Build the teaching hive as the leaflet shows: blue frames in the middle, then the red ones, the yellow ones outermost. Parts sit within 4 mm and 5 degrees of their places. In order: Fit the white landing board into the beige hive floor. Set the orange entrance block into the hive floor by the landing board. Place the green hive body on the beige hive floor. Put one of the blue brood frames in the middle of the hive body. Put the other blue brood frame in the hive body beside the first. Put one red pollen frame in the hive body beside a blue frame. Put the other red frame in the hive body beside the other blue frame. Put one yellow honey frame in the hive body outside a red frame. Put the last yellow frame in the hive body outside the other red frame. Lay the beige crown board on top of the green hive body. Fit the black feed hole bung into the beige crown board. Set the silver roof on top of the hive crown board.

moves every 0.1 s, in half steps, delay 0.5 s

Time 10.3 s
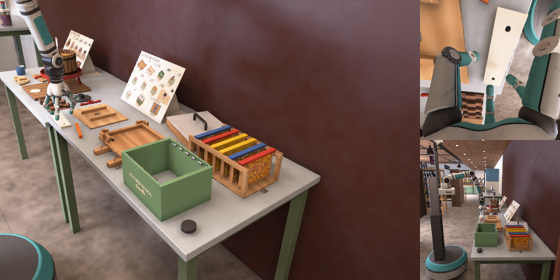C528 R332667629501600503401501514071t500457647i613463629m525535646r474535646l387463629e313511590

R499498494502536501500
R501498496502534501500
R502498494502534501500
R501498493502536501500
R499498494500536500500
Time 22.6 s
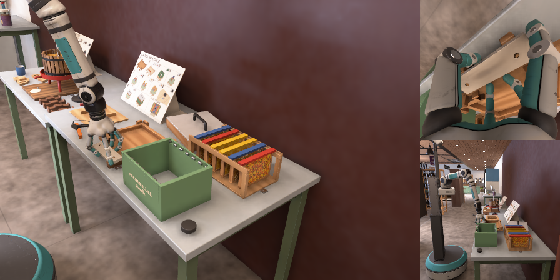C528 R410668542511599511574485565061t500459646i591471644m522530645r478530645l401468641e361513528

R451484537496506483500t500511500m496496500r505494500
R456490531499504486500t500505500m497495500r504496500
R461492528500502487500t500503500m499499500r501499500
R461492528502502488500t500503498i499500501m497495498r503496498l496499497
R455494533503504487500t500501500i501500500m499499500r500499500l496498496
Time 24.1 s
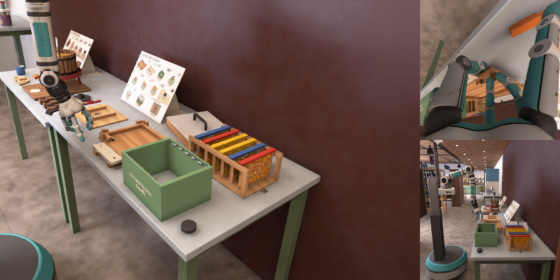C528 R378660571537592514576461553027t500478645i609465633m512517645r487517646l389464630e346501556

R480508543485502518500
R484506526491502511500
R494500510
R499498502
hold
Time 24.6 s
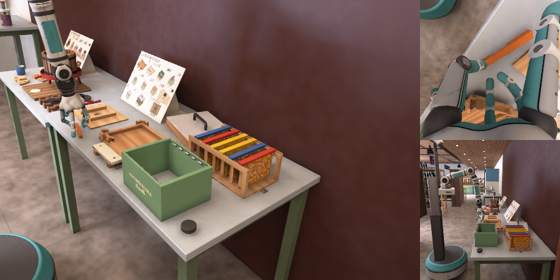C528 R365665591509599508588488546030t500477646i609465633m513519646r487518647l388463630e339505568

hold
hold
hold
R501500496
hold
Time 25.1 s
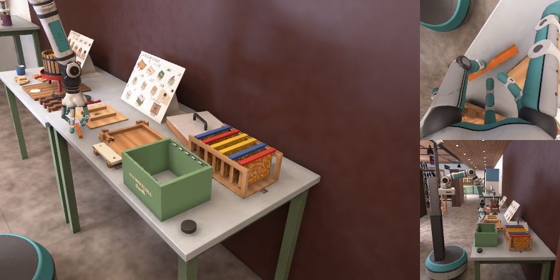C528 R362667598500600500589500545030t500477647i609465633m514519646r487519647l388463630e336508573

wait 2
R503516497
R503534497499500502500
R501534496
R500526497
R500514497
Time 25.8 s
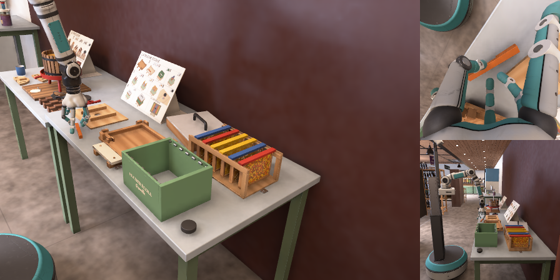C528 R362667598500600500589500545030t500477647i609465633m514519646r487519647l388463630e337509572

hold
hold
Rt500502500m499499500r501498500l499500499
Rt500505500m497496500r503495500
Rt500505500
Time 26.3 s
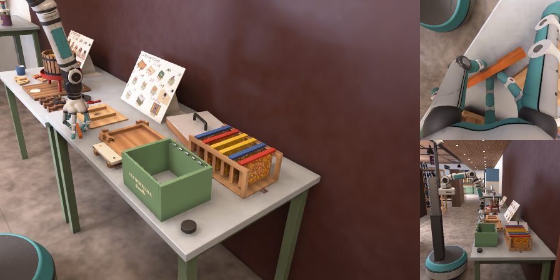C528 R362674597499600499589501545030t500477647i609465633m514519646r486519647l388463630e338515573

Rt500505500m497496500r504495500
Rt500505500m497496500r504495500
Rt500505500m497496500r504495500
Rt500505500m497496500r504495499
Rt500500499m497496500r501499499
Rt500510494i503499497m495493495r506491494l499500499
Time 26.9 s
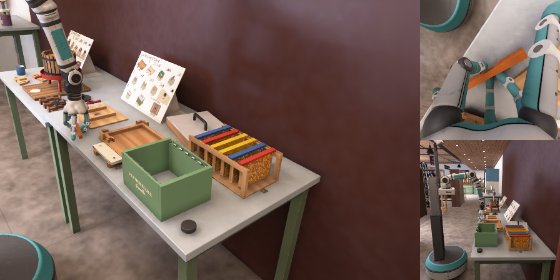C528 R362675597500600499589501545023t500481647i609465633m512516647r488515647l389464631e338516574

Rt500520487i500500499m491486489r511484488l502501502
R500496500t500528481i497501502m488482484r514479483l505502504
R503482497i495501504m489483486r512480484l507502505
R505466491t500526482i496501503r511480485l507502505
R520456475500496500500i498501502m490483487l506502505
